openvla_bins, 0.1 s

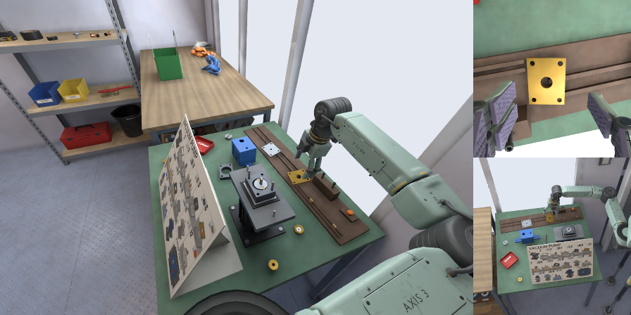R 244 27 713, -4 61 79, -26 -77 58, 78. Base. Head 0 42. Camera 585, 0 -74 -67

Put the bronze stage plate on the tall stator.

128 132 131 129 128 128 165 128 128 128 128 128
